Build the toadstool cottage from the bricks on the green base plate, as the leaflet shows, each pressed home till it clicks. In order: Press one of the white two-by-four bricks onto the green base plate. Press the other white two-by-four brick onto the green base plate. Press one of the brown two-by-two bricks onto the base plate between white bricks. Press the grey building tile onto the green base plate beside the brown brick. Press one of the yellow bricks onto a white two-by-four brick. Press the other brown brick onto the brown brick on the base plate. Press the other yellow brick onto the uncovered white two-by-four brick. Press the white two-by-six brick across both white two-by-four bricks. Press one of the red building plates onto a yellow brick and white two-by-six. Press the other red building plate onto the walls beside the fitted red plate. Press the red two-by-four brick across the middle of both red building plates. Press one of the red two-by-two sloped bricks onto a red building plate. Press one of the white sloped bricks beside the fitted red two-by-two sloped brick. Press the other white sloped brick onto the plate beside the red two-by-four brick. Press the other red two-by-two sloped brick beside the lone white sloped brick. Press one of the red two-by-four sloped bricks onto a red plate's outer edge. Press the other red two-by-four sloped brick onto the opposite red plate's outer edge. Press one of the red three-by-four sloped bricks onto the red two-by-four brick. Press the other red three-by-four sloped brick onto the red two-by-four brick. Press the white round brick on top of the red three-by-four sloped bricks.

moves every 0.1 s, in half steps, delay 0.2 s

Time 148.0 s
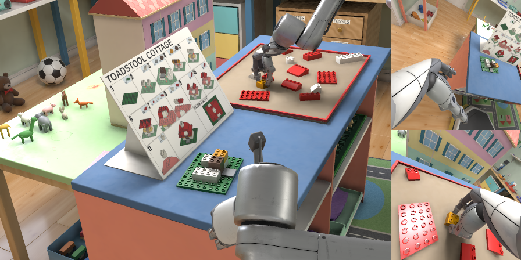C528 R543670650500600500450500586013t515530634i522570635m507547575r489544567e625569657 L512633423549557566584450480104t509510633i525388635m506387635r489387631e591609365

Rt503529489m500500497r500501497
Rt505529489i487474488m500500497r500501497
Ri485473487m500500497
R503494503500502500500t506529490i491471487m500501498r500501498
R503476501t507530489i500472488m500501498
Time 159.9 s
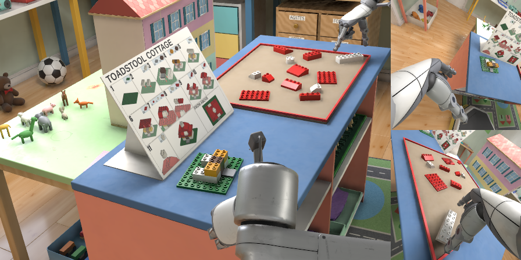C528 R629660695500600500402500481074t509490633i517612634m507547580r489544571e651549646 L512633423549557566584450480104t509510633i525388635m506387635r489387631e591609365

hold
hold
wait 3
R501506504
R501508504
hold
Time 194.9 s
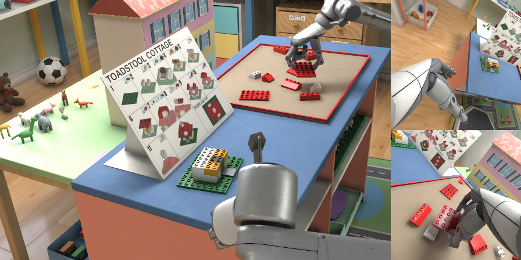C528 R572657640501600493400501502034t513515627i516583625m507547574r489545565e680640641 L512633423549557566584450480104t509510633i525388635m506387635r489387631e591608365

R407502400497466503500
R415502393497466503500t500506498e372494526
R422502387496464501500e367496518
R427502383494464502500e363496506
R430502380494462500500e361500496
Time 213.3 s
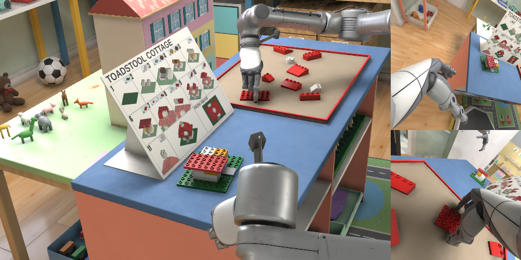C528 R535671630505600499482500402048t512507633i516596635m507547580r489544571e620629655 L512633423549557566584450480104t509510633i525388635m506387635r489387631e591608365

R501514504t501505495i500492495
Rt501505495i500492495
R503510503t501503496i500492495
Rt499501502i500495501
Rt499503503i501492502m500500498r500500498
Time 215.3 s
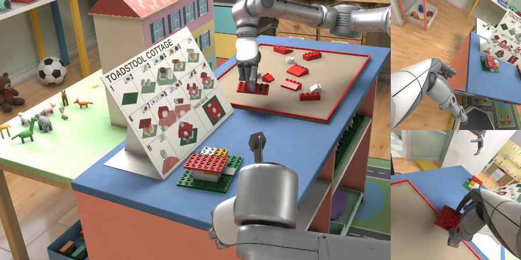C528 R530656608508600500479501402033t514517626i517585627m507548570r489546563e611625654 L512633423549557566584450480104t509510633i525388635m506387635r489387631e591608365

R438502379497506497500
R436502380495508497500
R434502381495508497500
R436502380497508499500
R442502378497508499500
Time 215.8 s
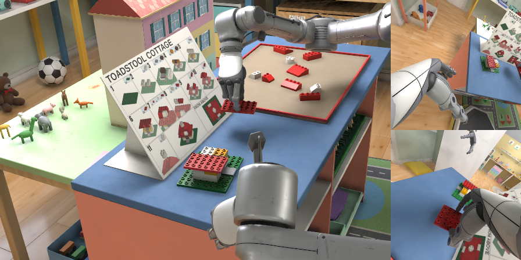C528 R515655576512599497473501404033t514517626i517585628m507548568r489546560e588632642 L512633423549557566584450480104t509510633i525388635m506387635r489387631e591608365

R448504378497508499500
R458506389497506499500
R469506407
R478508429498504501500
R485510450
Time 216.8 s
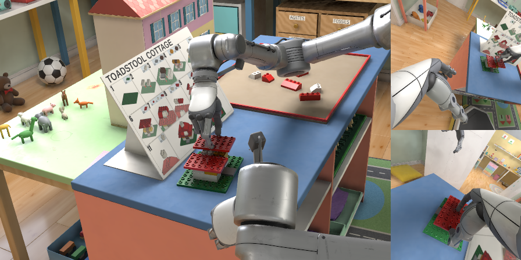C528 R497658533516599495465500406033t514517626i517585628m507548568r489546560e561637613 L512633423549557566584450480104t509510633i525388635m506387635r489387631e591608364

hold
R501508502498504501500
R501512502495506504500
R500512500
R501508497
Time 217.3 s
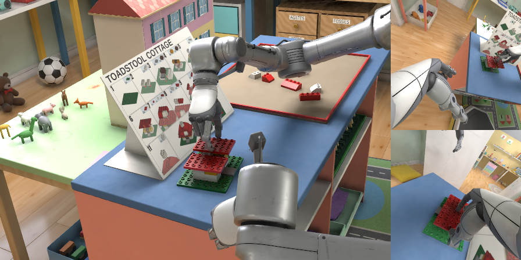C528 R497660533515599493464499407033t514517626i517585628m507548568r489546560e561638614 L512633423549557566584450480104t509510633i525388635m506387635r489387631e591608364

R501506497
hold
hold
hold
hold
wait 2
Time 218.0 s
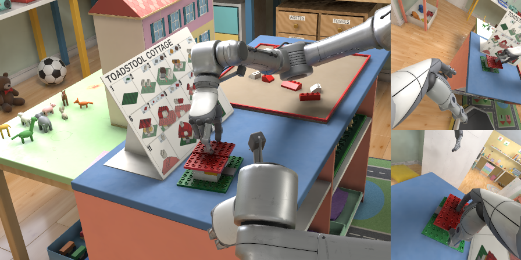C528 R497661532514599492463497407033t514517626i517585628m507548568r489546560e563640614 L512633423549557566584450480104t509510633i525388635m506387635r489387631e591608364

R503504501
R503508501
R501510502
R501514502t503510499i500490498
R501518502t503510499
R501522502t503511499
R501522504t504511499i500490498
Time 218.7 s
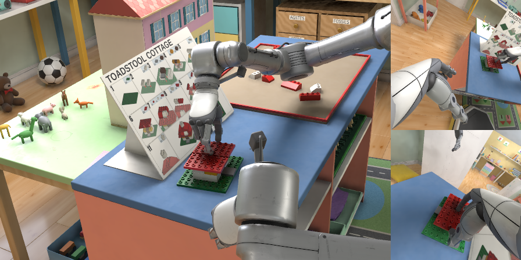C528 R497662532513599492463497407034t514517625i517585627m507548568r489546560e563640614 L512633423549557566584450480104t509510633i525388635m506387635r489387631e591608364

Rt500507499i500494499r500500501
Rt500506500i500495500m500500502r500499502
Rt500507500i500494500
R501518504t500506500i500495500
R501510504t500502500i500498500m500500499r500501499
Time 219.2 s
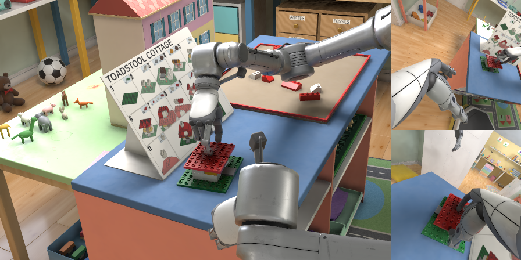C528 R497662532513599491463497407034t514516625i517585626m507548569r489546561e563641613 L512633423549557566584450480104t509510633i525388635m506387635r489387631e591608365

R501502504t500499500i500500501m500500498
R503500503t500499501i500501501
R503498503i500502502
R503498503
R503494501t499498503i500504504
R503484501t499495505i500506505m500499504r500499503
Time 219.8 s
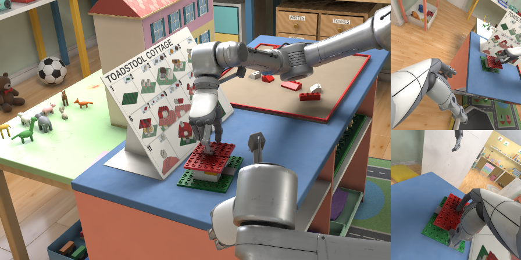C528 R497662532514599492463497407035t514515626i517585627m507548568r489546561e563640614 L512633423549557566584450480104t509510633i525388635m506387635r489387631e591608364

R503474501t500499501i499500498m500499512r500497511
R502480499504500507500t502508493i499493492r500497510
R501494497509500514500t503512492i500489492
R501502496511500520500t502510495i501490497m500500502
R498502494511500520500i501490500
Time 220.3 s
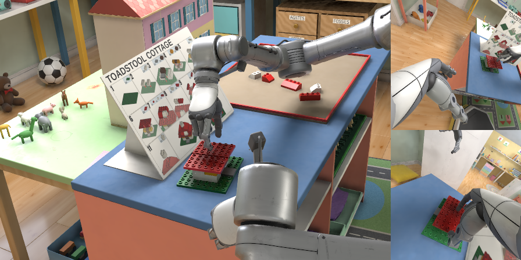C528 R497658532512599493463498407035t513516627i517585627m507547578r489543570e562638614 L512633423549557566584450480104t509510633i525388635m506387635r489387631e591608364

R496502495i501490500
R494500496t500502500i501489500
R497500497t501503500i501495500
R500502500t501505500i501496500
Rt501507500i500498500
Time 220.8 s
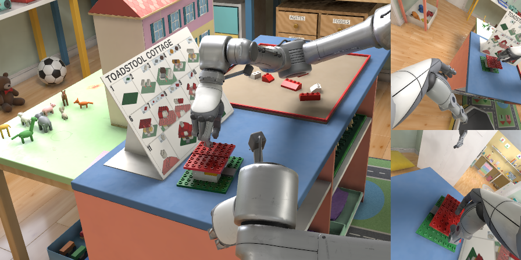C528 R495658531501600500463500407017t516525622i518569624m507547580r489543571e561638613 L512633423549557566584450480104t509510633i525388635m506387635r489387631e591608364

Rt501505500
R503502501t501505500
R503506501t500501499i500498499
R503508501t500504499i501495498m500500499r500500499
R501508504t500503500i500500499m500500501r500501500
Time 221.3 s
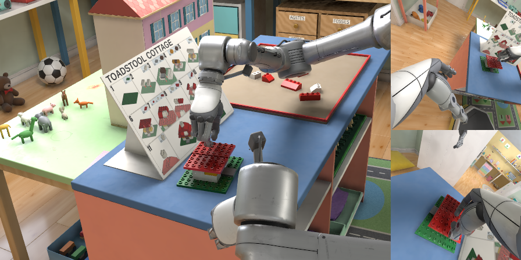C528 R495658530501600500463500407007t517533622i518565624m507547580r489543571e561638613 L512633423549557566584450480104t509510633i525388635m506387635r489387631e591608364

R501508502t500503500i500498499m500501500r500500499
R503508501t500501501i499502501m500500501r500500501
R503506501
R503506503
R501508504
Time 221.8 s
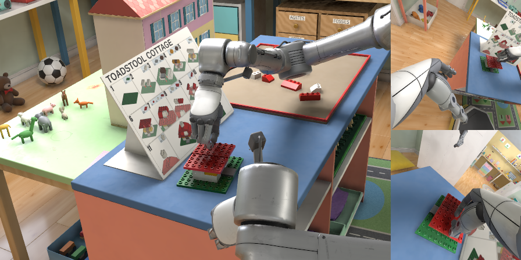C528 R495660530501600500463500407002t517537622i519563623m507547580r489543571e562639613 L512633423549557566584450480104t509510633i525388635m506387635r489387631e591608364

R503508501
hold
R503502501
hold
hold
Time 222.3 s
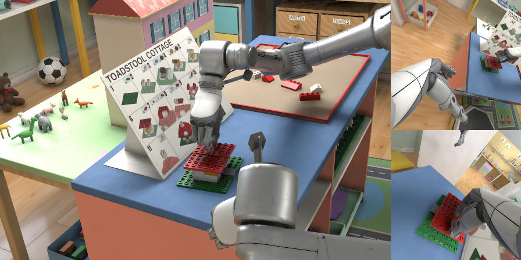C528 R495661530501600500463500407003t517537623i519565624m507547580r489543572e562640613 L512633423549557566584450480104t509510633i525388635m506387635r489387631e591608364

hold
R503510501
R502518499
R502520499
R503520501
R503526501i500502501
R503530501
R503532501t500499501i499503502
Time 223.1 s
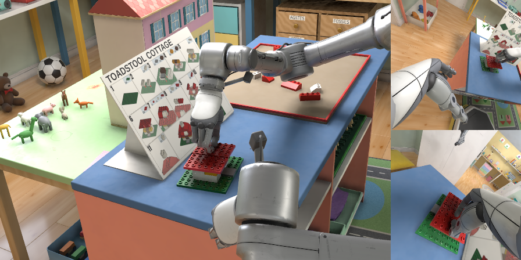C528 R495662530500600500463500407002t517537622i519563623m507547580r489543572e562640613 L512633423549557566584450480104t509510633i525388635m506387635r489387631e591608365

R503536501t500501500i500501501r500500499
R503540503t500504500i500498500m500500497r500500497
R503542503t500508499i501494498
R503540503t501513498i502490496m500500496r500500497
Rt501513499i502490496m500500496r500500497
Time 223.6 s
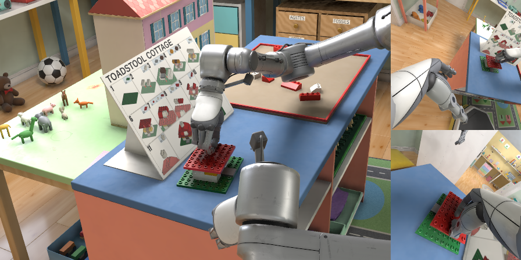C528 R495664530499600500463499407001t518537619i519562621m507547580r489543571e563641613 L512633423549557566584450480104t509510633i525388635m506387635r489387631e591608365

R502536499499500498500t500512499r500500497
Rt500508500i501493497m500500497r500500497
R503532501t500506499i501495498
R503514501t500502500i500498499m500500501r500500501
R503492501t500499500i500501500
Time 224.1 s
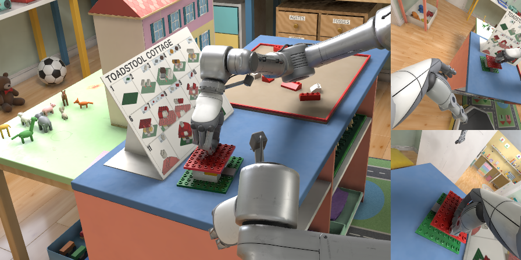C528 R495664530499600500462500407000t519542617i520559620m507547574r489543566e563641613 L512633423549557566584450480104t509510633i525388635m506387635r489387631e591608365

R503474501
R503460503t500499500i500502500
R506462504t499496502i499506502m500500502r500500502
R503474503t499494504i499507503m500500504r500500503
R501486502i499506503m500500504r500500504
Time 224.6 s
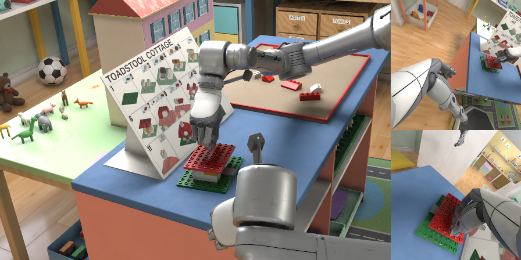C528 R495660530500600500463500407000t519541617i520560620m507547575r489544567e561639613 L511633423549557566584450480104t509510633i525388635m506387635r489387631e591608364

Rt499496502i499504501m499500503
R503502501i499502501
R503502501e493506485
Rt500499501
Rt500499501m500501501
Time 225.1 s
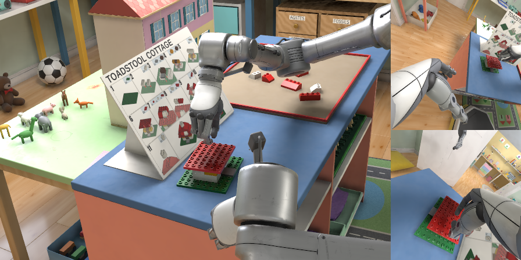C528 R495656530500600500463500407007t517534621i519568623m506546579r489543571e560637613 L512633423549557566584450480104t509510633i525388635m506387635r489387631e591608364

hold
Rt499496503i499505504
Rt497485510i498519511
Rt494469512i498533511
Rt494465507i499535504
Rt495473500i500522499
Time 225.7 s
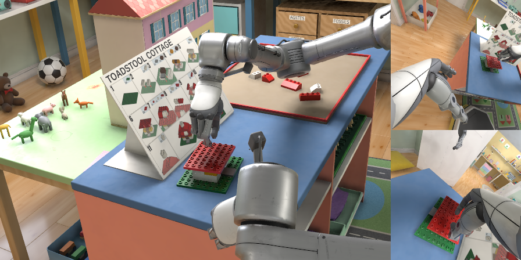C528 R495656530500600500463500407018t516528627i517576630m506547580r489543571e560638613 L512633423549557566584450480104t509510633i525388635m506387635r489387631e591608364

Rt498486498i501510498
hold
Ri500501500
Rt500499500
hold
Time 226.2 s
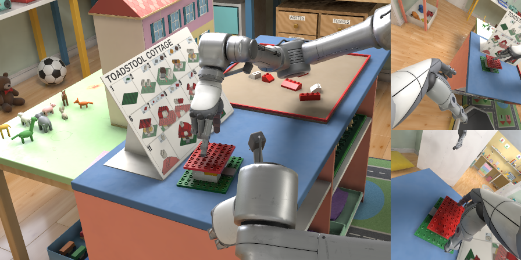C528 R495656530500600500463500407073t509491633i517612634m506547580r489543571e560638613 L512633423549557566584450480104t509510633i525388635m506387635r489387631e591608364

hold
R508494516500504500500
R516486535500510500500t500502501i500498501
R526484559500516500500t501505501i500495501
R535488579500520500500t501508501i500492501
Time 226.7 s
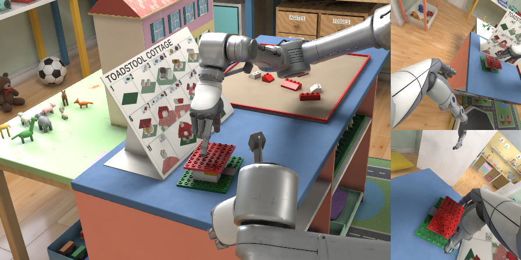C528 R495656531500600500462500408074t509490633i516612634m506547580r489543571e561638614 L512633423549557566584450480104t509510633i525388635m506387635r489387631e591608364

R545494601500528500500t502509500i500491500
R552496616500534500500t502510500i500491500
R554500623500538500500t502509500i500490500
R557502624499540498500t502509500i500490500e596496571
R557504624499542498500t502510500i500489500e601494563
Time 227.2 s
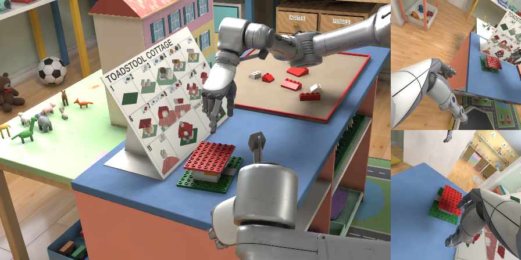C528 R505652552500600500443500418056t511502634i516600635m506547580r489543571e576637631 L512633423549557566584450480104t509510633i525388635m506387635r489387631e591608364

R557504624500542500500t502510500i500490500e604488558
R559504624502544499500t502509500i500495500e606484551
R561504623501546497500t500502500i500495500e605486541
R560502621499548498500t500501500
R560504621499548498500t500501500
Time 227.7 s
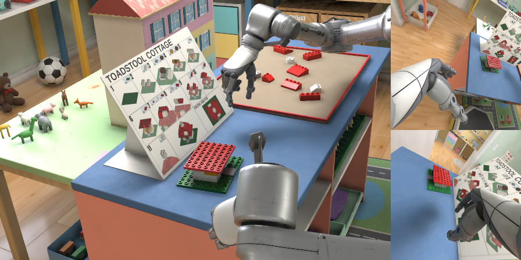C528 R519652584499600500417499444033t513517634i516585635m506547580r489543571e606634649 L512633423549557566584450480104t509510633i525388635m506387635r489387631e591608365

R562504622502550499500
R564504622502550499500i500497500e594508502
R566504621501550497500t500506499i500492499m500500498r500500499e585516495
R568506621501550497500t500500499i500499500m500499500r500500501
R569506618502550499500t500501500i500503500r500500501
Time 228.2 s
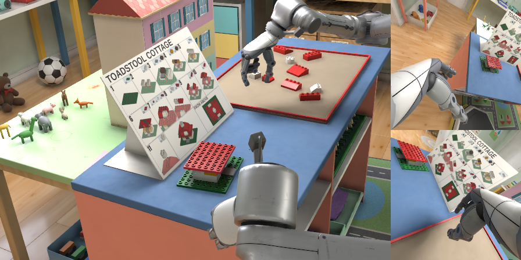C528 R534652614499600499401499485030t513518634i517581635m506547580r489543571e636634655 L512633423549557566584450480104t509510633i525388635m506387635r489387631e591608365

R571504617502550499500t500498500m500500501
R571504617501550497500t500500501
R571506617501550497500
R576506618501548497500
R577506615501548497500
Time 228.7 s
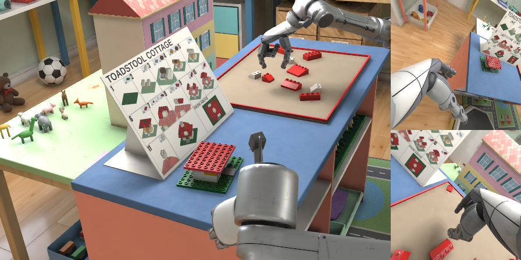C528 R552652644499600499404499528028t514520634i517582635m506547580r489543572e658638650 L512633423549557566584450480104t509510633i525388635m506387635r489387631e591608365

R577506615501546497500
R577506615502546499500
R581506614502544499500
R580508612501542497500
R580512612501540497500
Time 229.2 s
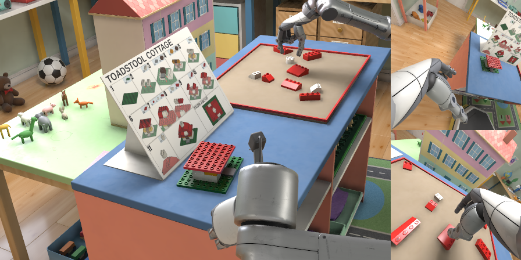C528 R571652673499600500423500564028t514520634i517582635m506547580r489543572e671640645 L512633423549557566584450480104t509510633i525388635m506387635r489387631e591608365

R580516610500540500500
R573522598500534500500
R562526583501528497500
R545532559501520497500
R530536538502514499500
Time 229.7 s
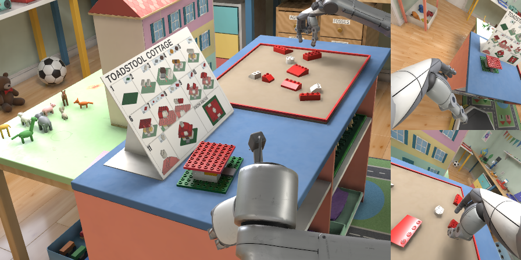C528 R590654700499600499449500586028t514520634i517582635m506547580r489543572e676640643 L512633423549557566584450480104t509510633i525388635m506387635r489387631e591608365

R515534520
R507526508
R503518501
R501512502500502500500
hold
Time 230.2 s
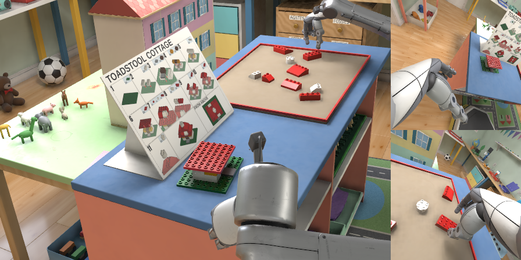C528 R597660709500600500459500591028t514520634i517582635m506547580r489543572e677643641 L512633423549557566584450480104t509510633i525388635m506387635r489387631e591608365

hold
hold
R503516501
R504530501t501503500i500499500
R504538501t501506500i500496500
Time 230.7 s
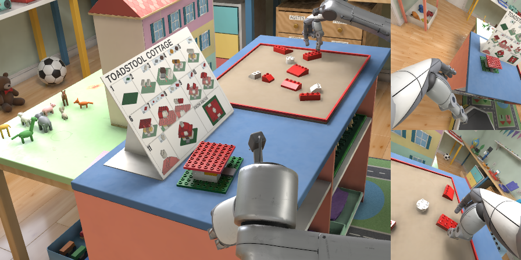C528 R596661709500600500460500591028t514520634i517582635m506547580r489543572e676643641 L512633423549557566584450480104t509510633i525388635m506387635r489387631e591608365

R503534501
R501526502t501505500i500496500
R501518502t501504500i500496500
Rt501504500i500496500
R501506502t501505500i500496500
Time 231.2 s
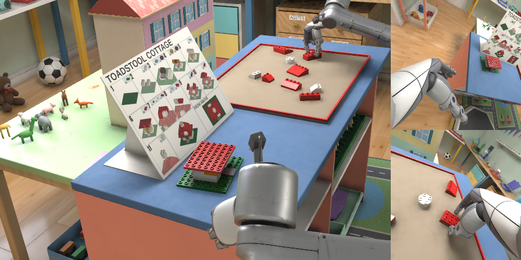C528 R597669709500600500459500591020t515527634i517578635m506547580r489543572e677646638 L512633423549557566584450480104t509510633i525388635m506387635r489387631e591608365

R501506502t501505500i499496500
Rt500504499i500495499
R503506501t501515495i502484496m500500497r500500497
R503506503497500499500t503526490i504474491
Rt503530489i504470489m500500496r500500497
Rt503529489m500500497r500500497
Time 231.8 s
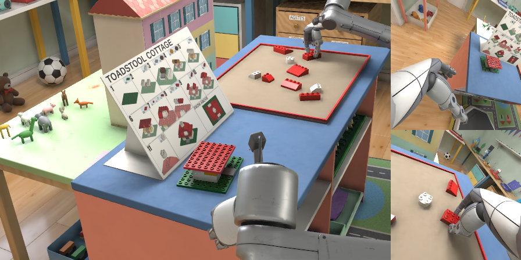C528 R597669709500600500460500591014t515531634i517574635m507547579r489543571e677647638 L512633423549557566584450480104t509510633i525388635m506387635r489387631e591608365

Rt503529489i505470489m500500497r500500497
Rt502529489m500500497r500500497
R501506502t502529489m500500497r500500497
Rt502529489m500500497r500501497
Rt502529489m500500497r500501497
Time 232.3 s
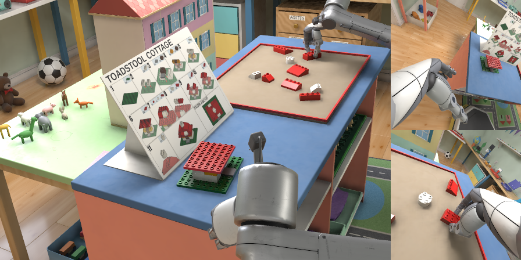C528 R597669709501600499460501591012t516532634i518573635m507547574r489544566e677647638 L512633423549557566584450480104t509510633i525388635m506387635r489387631e591608365

Rt503529489m500500497
Rt503529489m500501497r500501498
Rt503529489
Rt503529489m500501499r500501499e511482507
Rt503529489r500501499e526458514
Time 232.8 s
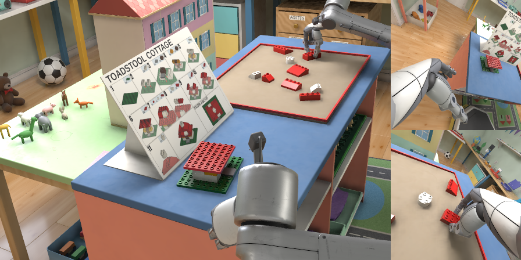C528 R597669709501600500460501591012t516532634i518573635m507547569r489545562e677647638 L512633423549557566584450480104t509510633i525388635m506387635r489387631e591608365

Rt503529489e532440519
Rt503529489e530436519
Rt503529489e519456513
Rt503529489
Rt503529489
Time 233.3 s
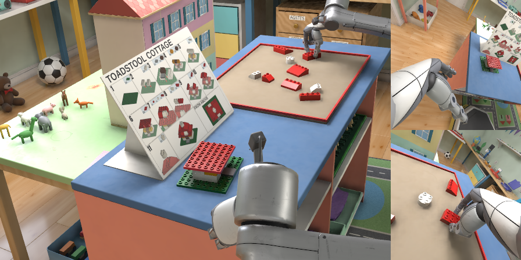C528 R597669709501600500460501591013t516532634i518573635m507548568r489546560e682636642 L512633423549557566584450480104t509510633i525388635m506387635r489387631e591608365

Rt503529489
Rt503529489
Rt503529489
R503492501t503529489
R500474500t503529489
R489452491500498500500t503529489
R473438477500496500500t504529489
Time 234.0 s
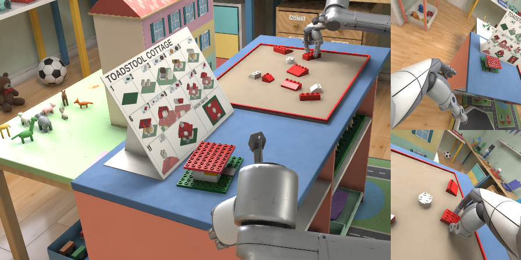C528 R597669709501600499460501591013t516532634i518573635m507548568r489546560e683634642 L512633423549557566584450480104t509510633i525388635m506387635r489387631e591608365

R447438457500492500500t504529489e475468527
R423450435500490500500t504529489e462474530
R409468419500488500500t504529489e448478532
R405482412498488501500t504529489
R406494409498488501500t504529489
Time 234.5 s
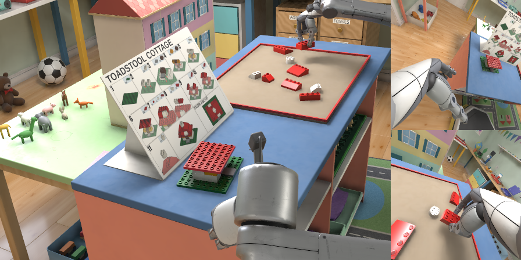C528 R586655700501600500455500589013t516532634i519573635m507548568r489546560e679628647 L512633423549557566584450480104t509510633i525388635m506387635r489387631e591608365

R407500407498486501500t504529489
R412502403498486501500t504529489
R415502400498486501500t504529489e422480526
R421502396498484501500t504529489e422476524
R426502392499484503500t504529489e417474522
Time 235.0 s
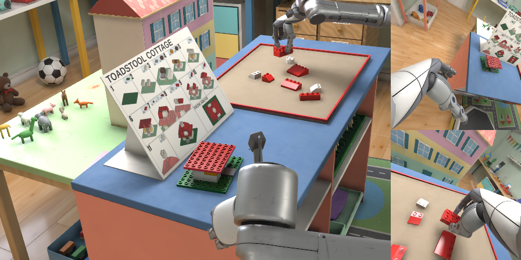C528 R562652676501600500445500584013t516532634i519573635m507548568r489546560e663625654 L512633423549557566584450480104t509510633i525388635m506387635r489387631e591608365

R431504388499484503500t504529489
R436502385498484501500t504529489
R441502383498482501500t504529489
R444502379498482501500
R449502380496484501500
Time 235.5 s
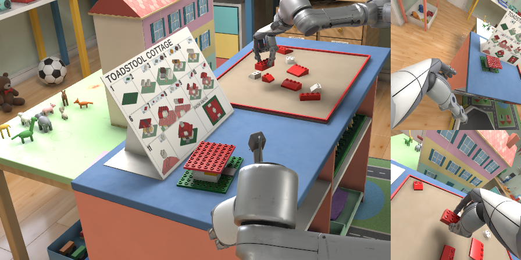C528 R543652647501600501435500576013t516532634i519573635m507548568r489546560e643619659 L512633423549557566584450480104t509510633i525388635m506387635r489387631e591608365

R452502377496484501500
R456502376496482501500
R458502375498482501500
R457500373498482501500e369540449
R456500371498484501500e368516447
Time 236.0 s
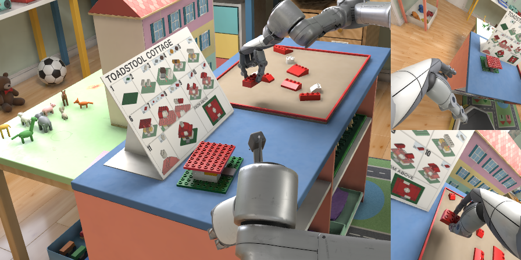C528 R529652615500600501424500565013t516532634i519573635m507548568r489546560e616619657 L512633423549557566584450480104t509510633i525388635m506387635r489387631e591608365

R457502373496484501500e373496444
R457502373496484501500e376480440
R458502375498484501500e378472432
R456500376498484501500e381468422
R453500374497484499500e387462416
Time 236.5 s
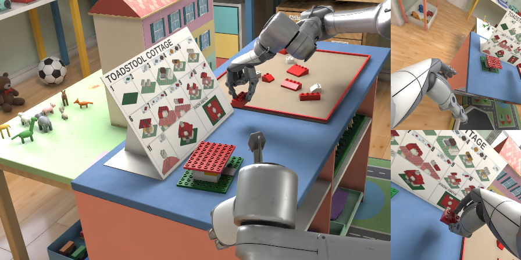C528 R518652581500600501416499554013t516532634i519573635m507548568r489546560e584621644 L512633423549557566584450480104t509510633i525388635m506387635r489387631e591608365

R451500375496486499500e397456413
R450502378498486501500e403464402
R448504378498486501500e415472398
R451504388498488501500e428482400
R459504404496490501500e443492407
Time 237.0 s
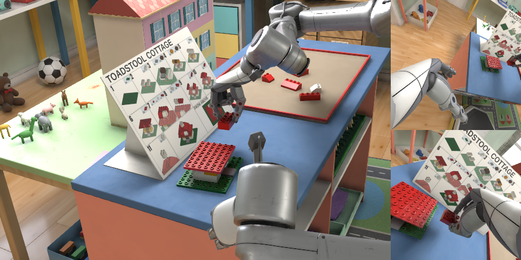C528 R506652549500600501410500543013t516532634i519573635m507548568r489546560e558611623 L512633423549557566584450480104t509510633i525388635m506387635r489387631e591608364

R469508426
R475510445496496501500
R485514467498496501500
R496516487
R499512498
